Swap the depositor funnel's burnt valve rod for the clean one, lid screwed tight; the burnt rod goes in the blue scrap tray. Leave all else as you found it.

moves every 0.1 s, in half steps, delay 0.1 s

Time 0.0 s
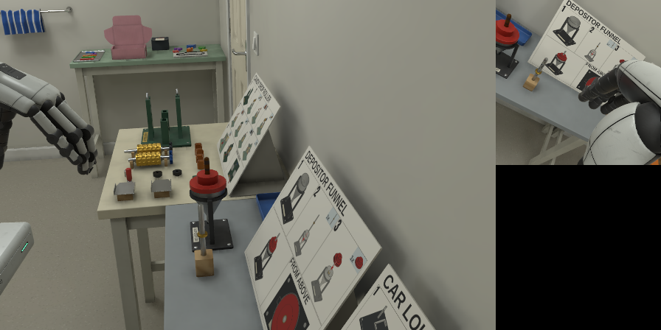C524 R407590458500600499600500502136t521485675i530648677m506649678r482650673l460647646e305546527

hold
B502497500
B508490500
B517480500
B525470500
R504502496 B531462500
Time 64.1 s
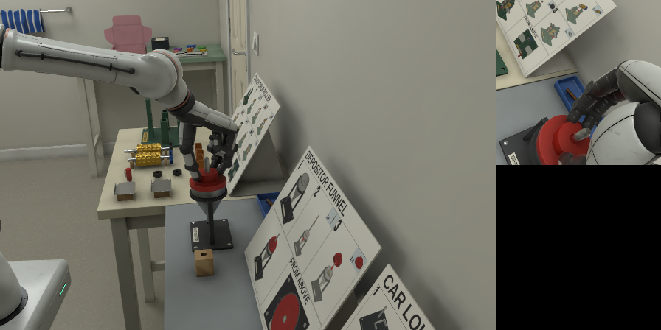C524 R474626526499600501577500564040t522536676i534597678m508596677r486561579l469559572e355545469

R500502496498548500500
R500502496496548500500
R500502494496548500500t503534490m500486496
R502502494498548500500
R502502494498550500500
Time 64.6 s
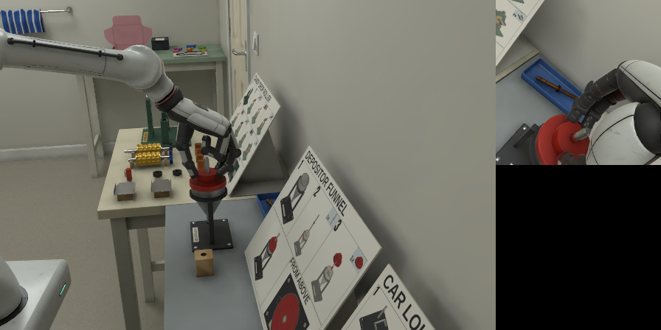C524 R474626526500600501597500524040t523535676i534597678m509596677r486561579l469559572e352545467

R502502494496558500500t502533490i497481495m500488496
R503500494496566500500t501531491i497482495
R503500494496572502500m500489496
R503500494496584502500t501530491i497483495
R504498496496594502500t501530492i497484496m500490497
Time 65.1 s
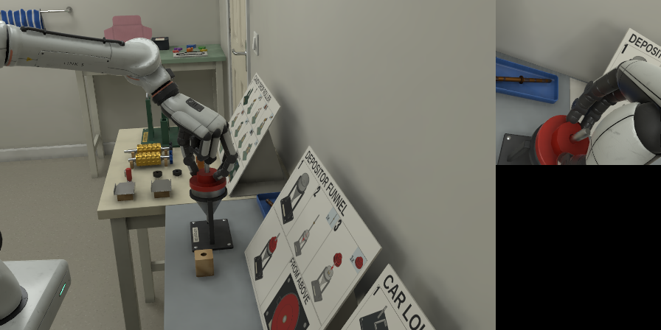C524 R474626527500600501595500468040t523534676i535596678m509596677r486561579l469559572e358545471

R504498496498598502500
R504496496498596502500
R504496498496584502500
R504496498496568504500t503526494i497489497m500493498
R502496498498542502500t503511498i499495499m500497499
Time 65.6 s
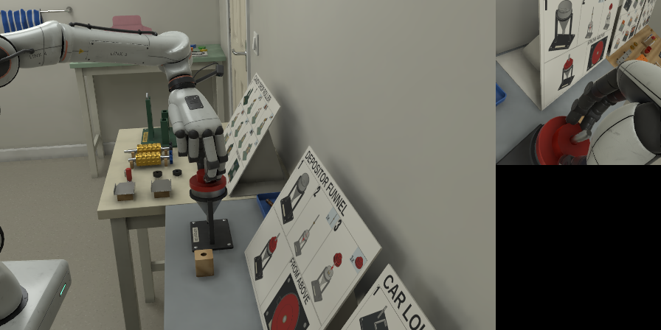C524 R475626526501600501538500407040t519533677i534595678m509596677r486561579l469559572e378550487

R502494500500518502500t502499500i500501500m500499500
Rt503498500m500500499
Rt503498500i500502500m500501499
Rt502498500i500502500m500502499
Rt501496500i500505500m500504500r500500501l500500501
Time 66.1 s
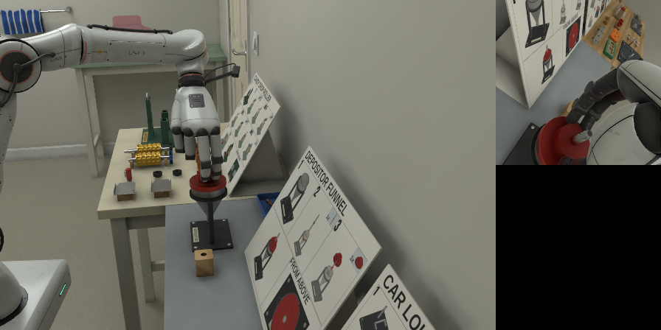C524 R475625526500600500519500402045t520531677i534597678m509598677r486561579l469559572e384553492

Rt501492500i500509500m500510501r500499502l500499502
Rt501495500i500508500m500510501r500497509l501497508
Rm500505501r500498506l501498505
R498498498500496500500t500501500i499502500r500498509l501498508
R496502496500476500500m500499500r500499507l501499506
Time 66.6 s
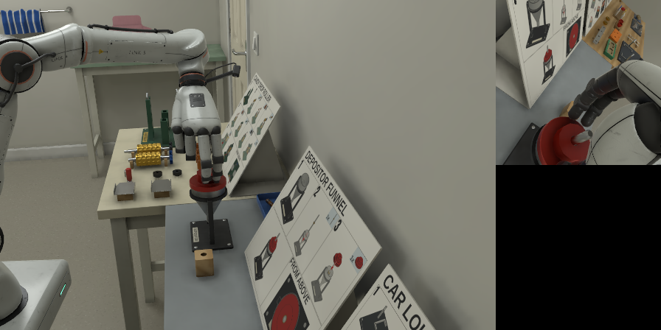C524 R475625526500600500519500402062t521524677i534606678m509609678r486559586l469557578e384553492

R496504496500450498500r500499506
R496502494500426498500
R496498494502410498500r500500501
R498498494502402498500
R498498496502402498500
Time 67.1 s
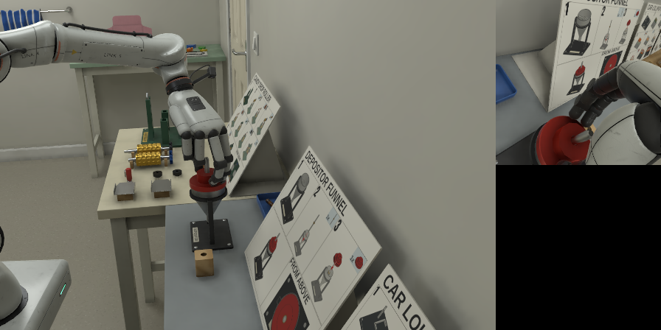C524 R475626526499600499566500425061t521525677i533607678m509608678r486557593l470555584e371547482

R498498498504410498500
R498496496504422498500
R496496496504428498500
R498498498504438498500
R500498498504446498500
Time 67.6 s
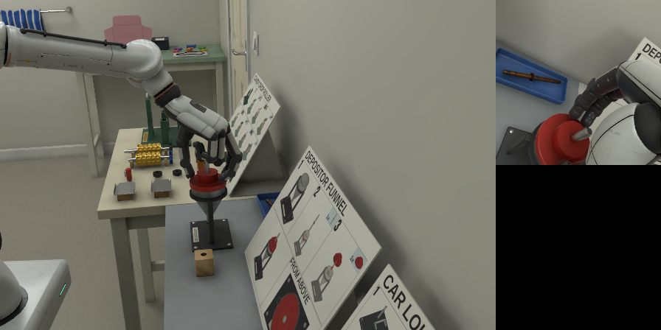C524 R474627526498600499600502496061t521525677i533607678m509608678r486557593l470555584e355545469

R498498498504452498500
R498496496504454498500
R500496498504454500500
R500498498504452500500
R500498498504452500500
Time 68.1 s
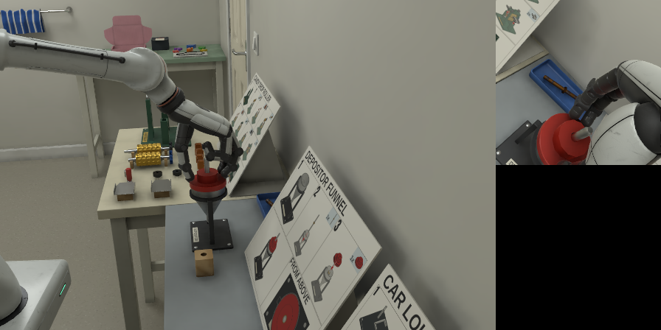C524 R474626526499600499591501542061t521525677i533607678m509608678r486557593l470555584e353545467

R500498498504454500500
R500498498504452500500
R500498498504448500500
R500496500504442500500
R500498500502440500500
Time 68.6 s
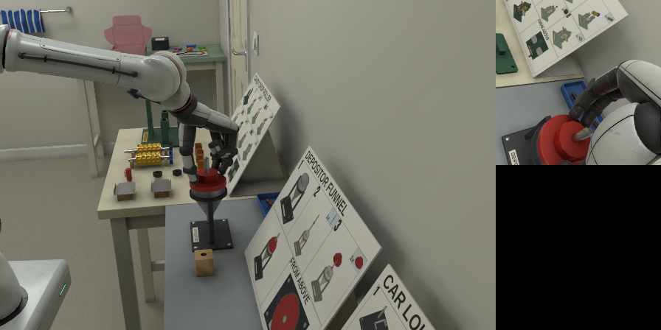C524 R474627526500600499562500578061t521525677i533607678m509608678r486557593l470555584e359545470

R500498498502434502500
R500498498502426502500
R500500498502418502500
R498500498500412502500
R500500498500410504500t500502500i500499500m500498500
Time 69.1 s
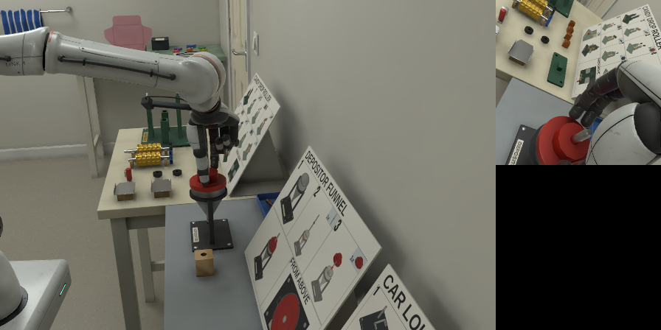C524 R474627526502600500500500600061t521525677i533607678m509608678r486557593l470555584e377548473

R500500498500418504500t500507500i500493500m500492500
R500502498498432504500t500512500i500488500m500488500
R496500500498458504500t500503500i500497500m500497500
R496500502t501512498i500495499m500495498r500500498l501500499
R496500502498518504500t501524494i499491497m499491496r500500496l501501496
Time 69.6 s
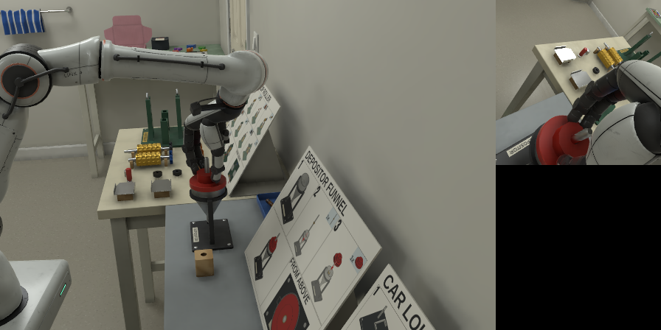C524 R474627526501600501438500578045t522532677i533598678m509598678r486557593l470555584e397556478

R498500500498548502500t503538489i498483496m499484494r500500496
R498498500500572502500i498486496r500500496l501501496
R498498502500586500500t504537489i498485496m500484495r500500496l501501497
R498498502500590500500r500501496l501501497
R498498502502588498500i498485496r500501496l500501497
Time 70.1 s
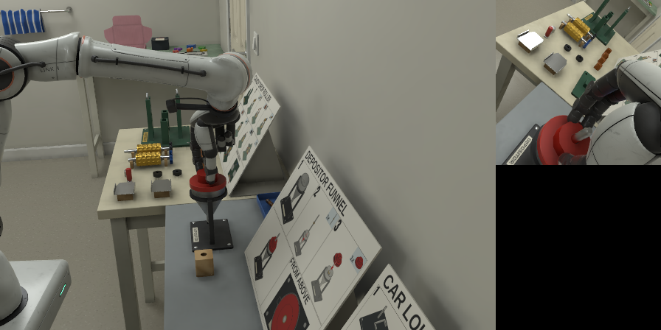C524 R474627526499600499481501598040t521535676i533596677m509597676r486557588l470557579e385550475

R498500500502584496500r499501496l500500497
R498500500502574496500t504537488r499501496l500501497
R500500500500566498500
R500500500500562498500m499485495r500501497l500501498
R500502500500558498500
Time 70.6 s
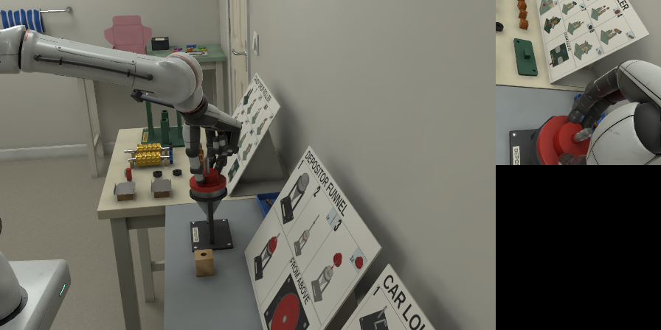C524 R474627526498600500552501586040t521535676i534596677m509596676r486559582l469558574e363545471

R500502498498552498500r500502498l500501498
R500502498498548498500
R502502498498548498500
R502502496498548500500
R502502496498548500500
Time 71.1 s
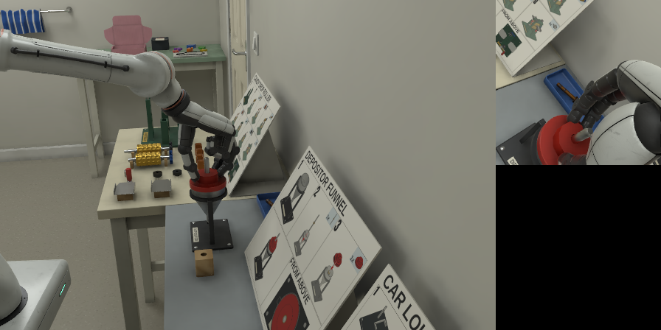C524 R474627527499600501586500551040t522535676i533596677m509596677r486561580l469560572e353545468

R502502496498548500500
R502502496498548500500
R503502494496550500500
R503502494496556500500
R503502494498564500500
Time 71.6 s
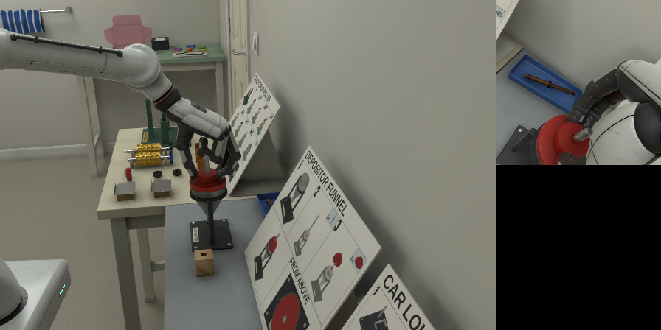C524 R474626527500600501600500508040t523535676i534596677m509596676r486561579l469560572e353545467

R503500494498572500500
R503500494496582502500
R503500494496592502500
R502500494496598502500
R502498494498598502500
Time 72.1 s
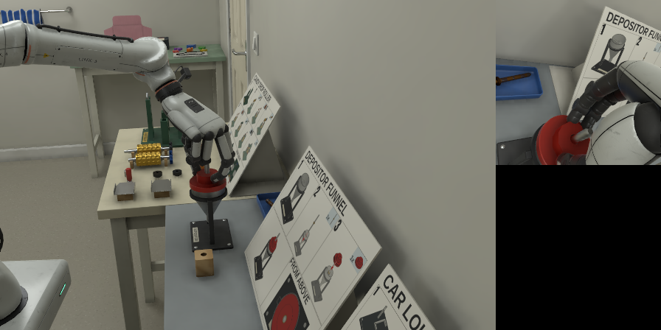C524 R474627527500600501580500440040t523534677i533596677m509596676r486561579l469560572e365546476

R502498496498590504500t502536489i498486497m499487496
R502498496498574504500t502532490i498488497m499488496
R502498498498546502500t501515497i499494499m500494498
R500496498500518502500t501500500i500500499m501500500
R500496498500504502500t501499500i500501500m501500500
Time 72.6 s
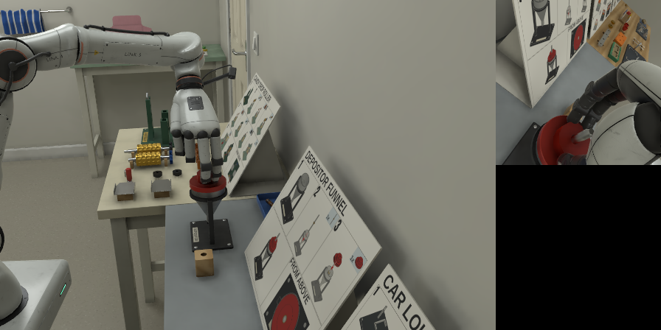C524 R475627526501600500521500402041t521534676i533596677m508596677r486561579l469560572e383552491

Rt501498500i500502500m500501500
Rt501499500i500502500m500502500
Rt501497500i500504500m500503500
Rt500492500i500509501m500510500r500500504l501498505
Rt499493500m500508501r500498505l500498504
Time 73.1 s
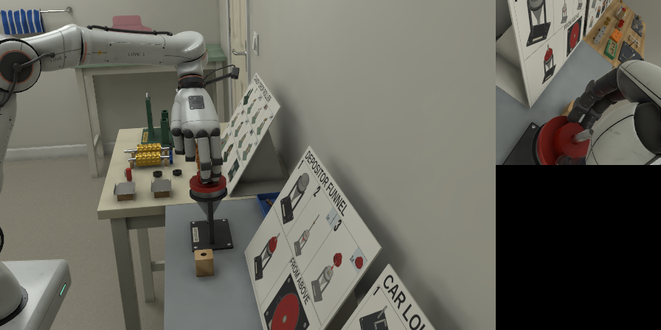C524 R475626526500600500520500402046t522531677i533599677m509599677r486561579l469560572e384552492

R498498498500496500500t499496500r500497510l501497508
R498500496500474500500r500499506l500499505
R498500496500448500500r500500505l500500504
R498498494502424498500t500501500r500500503l500500502
R498498494502408498500r500500503l501500502
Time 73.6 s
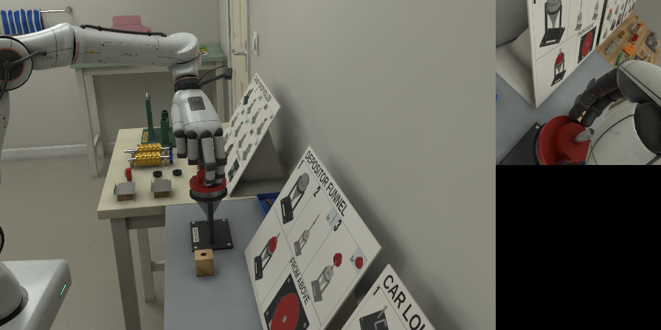C524 R475627526499600500539500408061t522524677i533607678m509607678r486558589l469557580e379550488

R496498496502402498500r500500503l501500502
R496498498502404498500r500499502l501500502
R498496496504410498500l500499502
R498496496504422496500r500499501
R498496498504430498500l500499501
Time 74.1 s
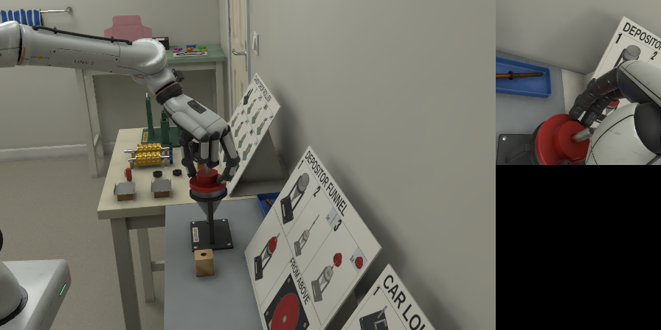C524 R474627526498600499596502471061t522525677i533608678m509607678r486557593l470556584e360545472

R498498498504440498500
R500498496504448498500
R498498496504452498500
R498498498504454498500
R498498500504452500500
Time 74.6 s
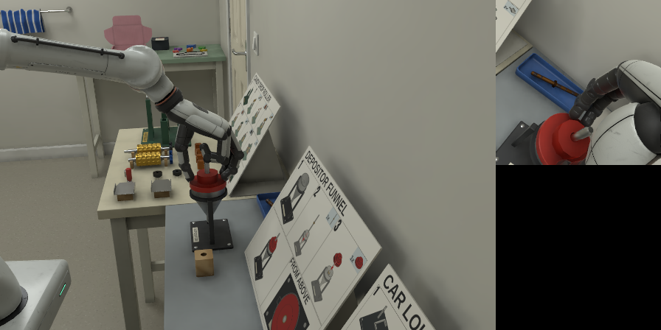C524 R474627526499600499596501526061t522525677i533608678m509607678r486557594l469555585e352545467

R500498498504452500500
R500498498504454500500
R500496498504454500500
R500496500504452500500
R500498500502446500500
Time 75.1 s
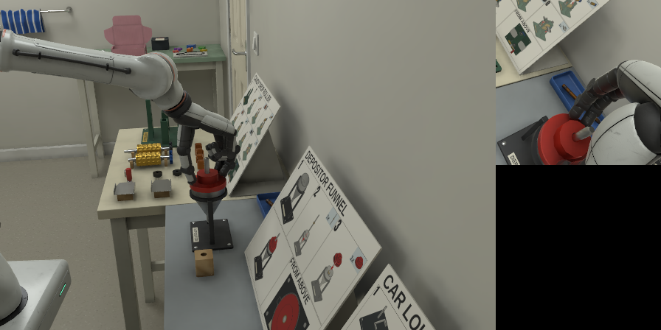C524 R474627526500600499576501565061t522525677i533608678m509607678r486557594l469555585e355545469

R500498500502440500500
R500498498504440502500
R500498498502434502500
R500498498502424502500
R498498498502418502500
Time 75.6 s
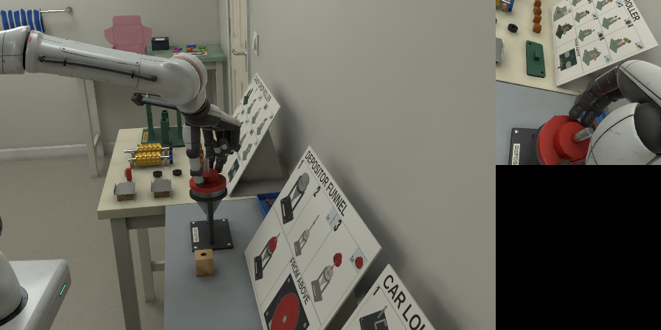C524 R474627526501600500530500596061t522525677i533608678m509607678r486557594l469555585e368546471

R500500498500414502500
R500500498500410502500t500503500i500497500m500497500
R500500498500418504500t500508500i500492500m500492500
R498500498498434504500t499512500i500488500m500488500
R496500502498460504500t500507499i500496499m500497499r500500499l501500499
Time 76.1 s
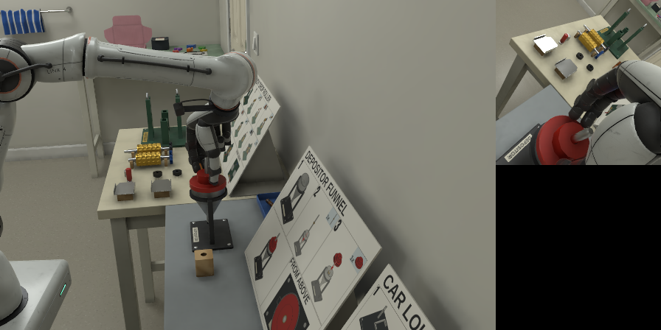C524 R474627526502600501451500587055t522528677i533604678m509604678r486557594l469555585e392553476

R496502502498490504500t500499500i500498500m500499500r499500500l501500500
R496502500498522504500t500509498i500495499m500496499r500500499l501500499
R498500500498550504500t501523495i499488498m500488497r500501496l500501497
R498498500500572502500t503537489i498482495m499483494r500500496l501500496
R498498500500586500500t505538489i498483495m499484494r500500496l501501496
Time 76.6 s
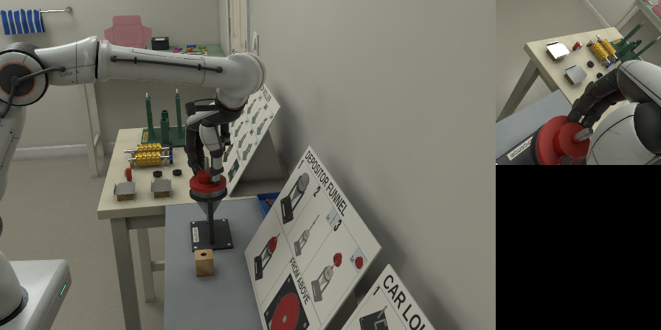C524 R474628526499600499452500588042t520533676i534596678m509596678r486557592l470556583e394554477

R498498500502590498500i498482495m499484494r500500496l501501496
R498498500502588496500r500500496
R498498500500582496500r500501496l500501497
R498498500500572498500t506536489i497484496m500486495r500501496l500501497
R498498498502566498500t506534490i497485496r500501496l500501497
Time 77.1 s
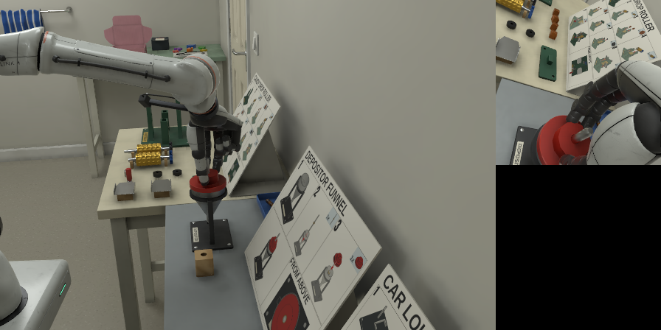C524 R474628526498600499530501595040t519534676i534595677m509595677r486557586l470557577e370546472

R498498498500562496500t506532491i497486496m500488496r499501496l500501497
R498500498498556496500t506530492i498486496l500501497
R498500498498550498500i498487496m499489496r499502498l500501498
R498500498498550498500t505529492
R498502498498548498500t504528493r500502499
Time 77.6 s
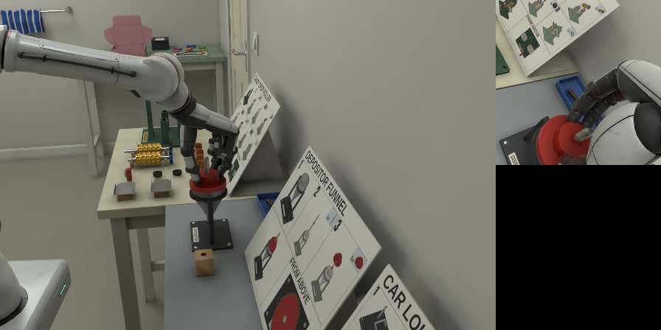C524 R474627526499600500573501569040t520534676i534595678m509595677r486558581l469559573e356545469

R500502496498548500500t504530492i498486496m500488496r500502499
R500502496498548500500t505533491i498484496m500487496
R500502496498548498500
R500502496496548500500
R502502496496548500500
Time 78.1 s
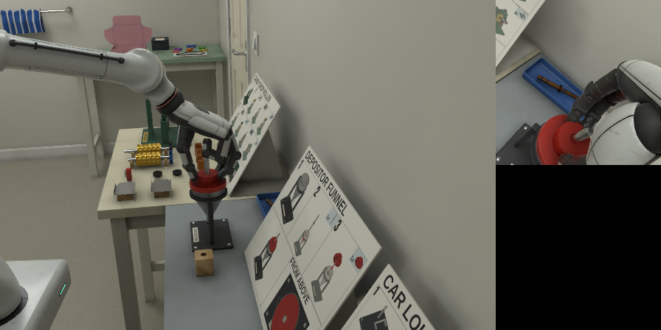C524 R474627527500600501597500525040t521534676i534596678m508595677r486561580l469559572e352545467

R502502496498556500500t503532491
R502500496498566500500
R502500496496572500500t502530491i498485496m500489496
R502500496496584502500t502530492
R502500496498594502500t502529492i498486496
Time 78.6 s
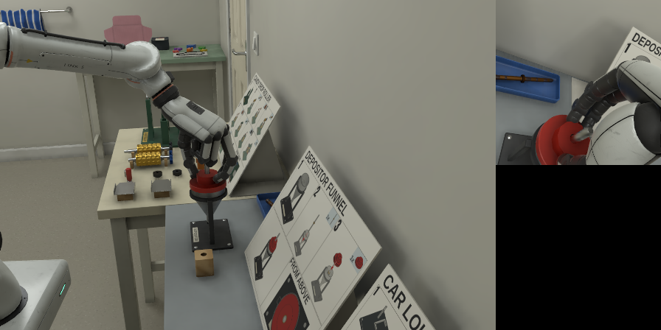C524 R474627527501600501595500470040t522534677i534596678m509595677r486561580l469559572e358545470

R502498496498598502500
R502498498496598504500i497487497m500490497
R502498498498586504500
R502498498498572504500t503525494i498489497m500492497
R502498498498542504500t502510498i500495499m500496499
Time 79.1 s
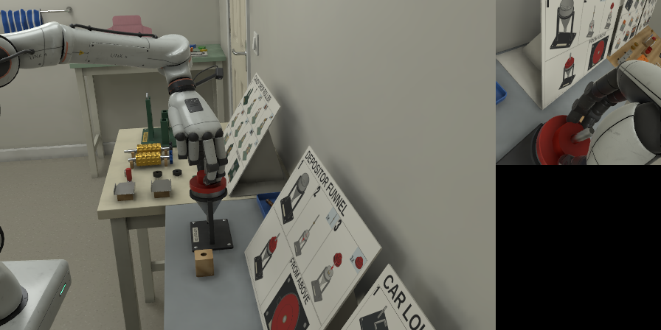C524 R474627526501600501538500407040t520533676i534595678m509595677r486561580l469559572e378550487

R500496500500516502500t501499500i501500500m500500499
R500496500t502498500i500501500m500500499
Rt502498500i500502500m500501500
Rt502498500i500502500m500501500
Rt501496500i500504500m500504500r500500501l500500501
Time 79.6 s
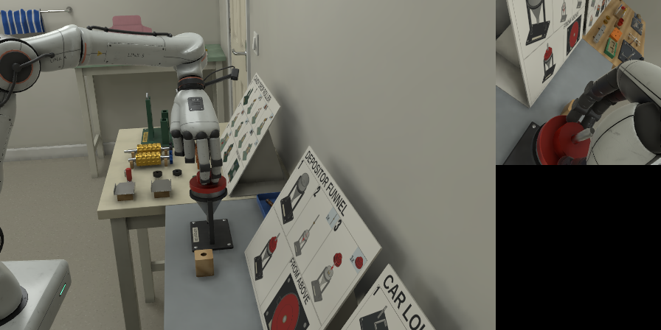C524 R475627526500600500519500402045t520531677i534597678m509597677r486561580l469559572e384552492

Rt501493500i500509500m500511500r500500504l500499502
Rt500495500i499508500m500512500r500499506l501497507
R498498496500494500500m500506500r500497510l501498505
R498498496500474500500l501498508
R498498496500450500500i500501500m500498500r500499503
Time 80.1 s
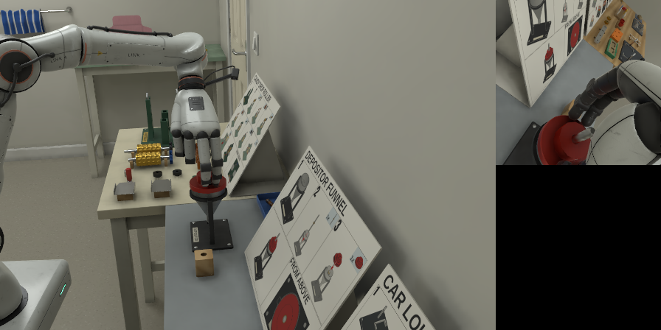C524 R475627526500600500521500402062t521525677i534607678m509610678r486559586l469557578e383552491

R498498496500428500500t500501500r500500503l501499505
R498498496502412498500
R496498496502406498500
R496498494502404498500r500499502
R498496496504412498500
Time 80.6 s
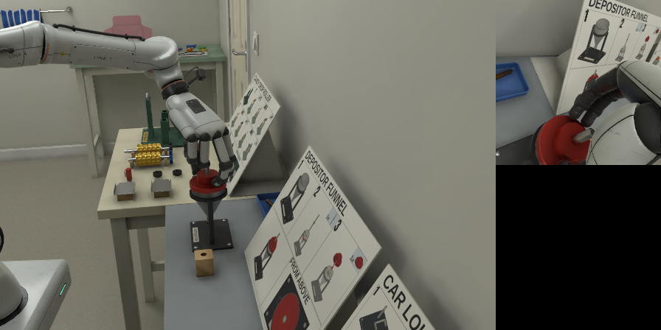C524 R475628526499600499578501438061t521525677i534607678m509608678r486558592l470555584e367546478

R498496496504422498500
R498496498504428498500
R498498498504440498500
R498498498504448498500
R498498498504452498500
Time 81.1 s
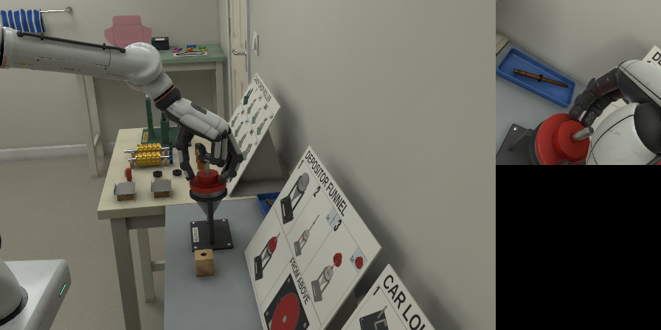C524 R474628526499600498600502506061t521525677i534607678m509608678r486557594l470555584e354545468

R498498498504454498500
R498498498504454500500
R500496498504452500500
R500496500504454500500
R500498500504454500500
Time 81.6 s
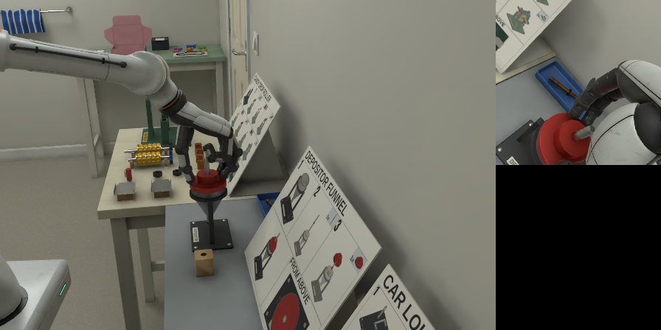C524 R474627526500600499587501549061t521525677i534608678m509608678r486557594l470555584e353545468

R500498500504452500500
R500496500504448500500
R498498498504444502500
R500498498502444502500t500502500i500498500m500498500
R500498498502444500500t500508500i500492500m500493500
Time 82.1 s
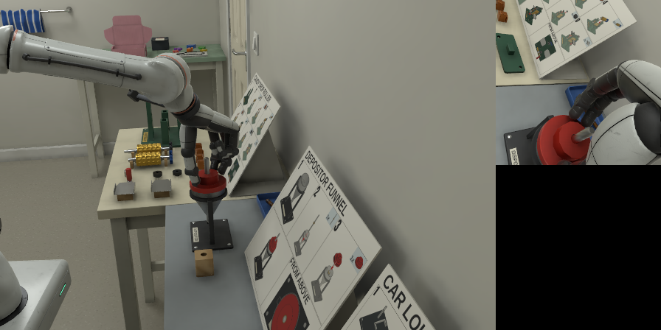C524 R474628526500600499555500583061t521525677i534608678m509608678r486557594l470555584e361545470

R500498500502444502500t500512500i500488500m500488500
R500498500502464502500t500502500i500498500m500498500
R500500502t501507499i499497499m500497499r500500498l500500499
R498500500500520502500t501521495i499492498m500493497r500500496l500501497
R500500500500548502500t503534490i498484496m499485495r500500496l501500496
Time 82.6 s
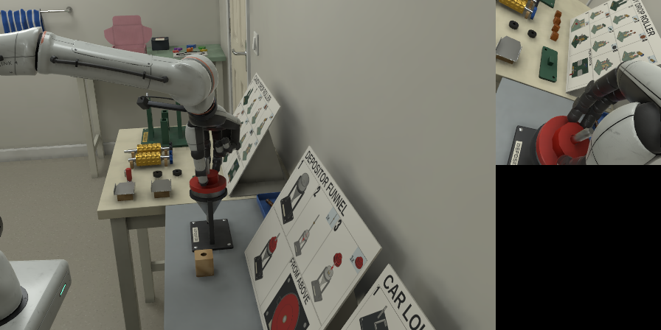C524 R474628526501600500520500598047t522532677i534600678m509600678r486557594l470555584e372546472

R498500500500556502500t503536489i498484496m499486495r500500496l501501496
R498500500500556500500t504536489i498483496m499485495r500500496l501501496
R500500500500556498500r500500496
R500500500498554498500i498483496m500485495r500501496l500501497
R500500498498550500500r500501496l500501497
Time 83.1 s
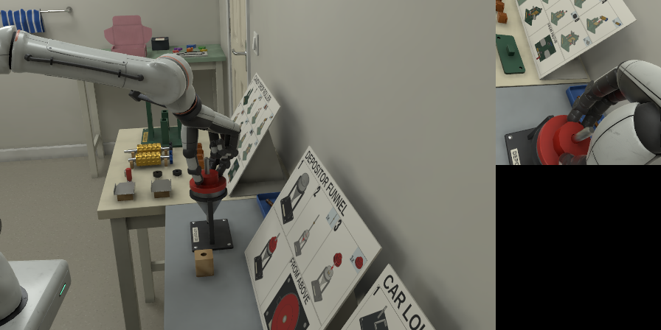C524 R474628526499600500564500577041t521535676i534597677m508597676r486557587l470557578e359545470

R500502498498548500500
R500502498498548498500r499501496l500501497
R500502496498548498500
R502502496498548500500
R502502496498548500500t504536489r500502498l500501499
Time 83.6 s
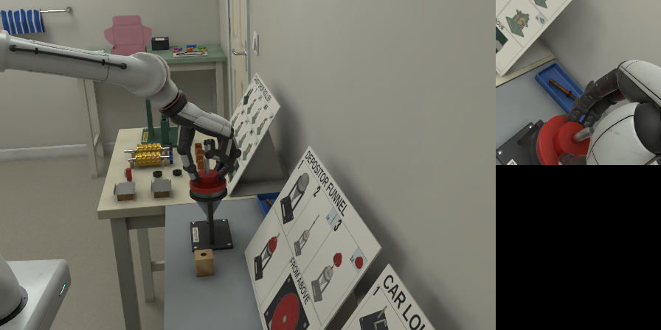C524 R474627527500600501592500540041t521535676i534597677m509597676r486558581l469559574e352545467

R502502496496548500500
R502502496496548500500
R502502494496556500500
R502502494498566500500
R503500494498574500500
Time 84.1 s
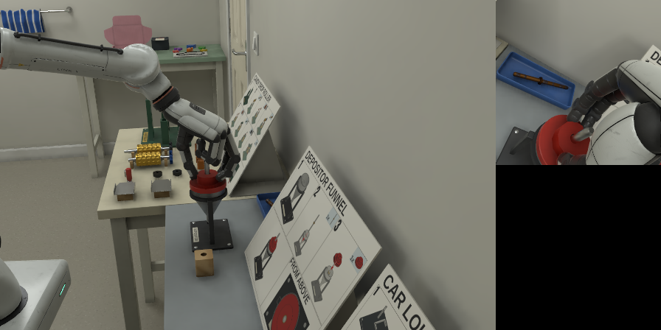C524 R474627527500600501600500494041t523535676i534597677m509597676r486560580l469560573e354545468

R502500494496586502500
R502500494496596504500
R502500494496600504500
R500498494496598504500t510536489i497485496m499486496r499501499
R502498498498586502500t513533490i497487496m500491497
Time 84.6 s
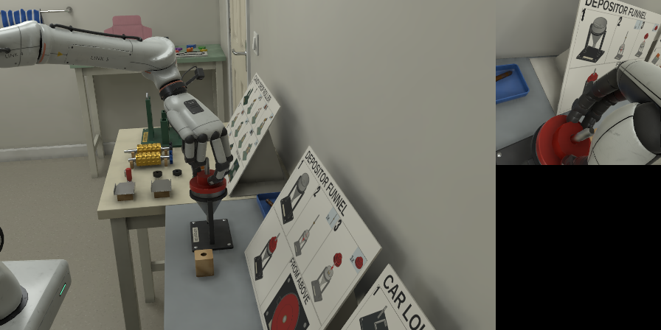C524 R474628526501600501565501424038t515535676i534595677m509594676r486560580l469560573e370547481

R502498500498568502500t518530492i497489497m500493498
R502498500498542504500t520527493i497490497m500493498
Rt525525495i497491498m499493498r500501500
Rt527523495i497492498
Rt527522496m499493498
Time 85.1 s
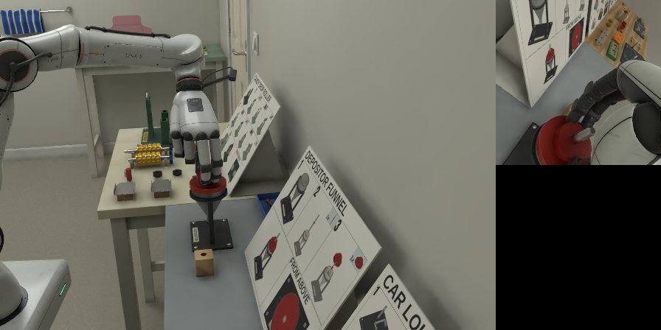C524 R474628526501600500522499402036t506537674i534595677m509596676r485561579l469560573e383552491

Rt516518497i498493498m499494498
R502496498t508506499i499497499m500498499
R502496500t499500500i500499500m501500500
R500494500t500499500i500501500m500501500
R500492500t501498500i500501500m500501500
